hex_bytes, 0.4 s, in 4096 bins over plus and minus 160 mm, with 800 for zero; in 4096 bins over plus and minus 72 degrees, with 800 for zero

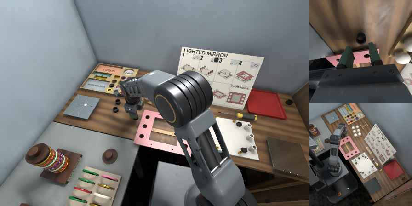R -102 614 412, 0 100 -1, 28 1 96, 42. Base. Head 11 52. Camera 1462, 0 79 61, 100 0 0

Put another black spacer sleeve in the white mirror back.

8257FB8558008008008DA800800800800800
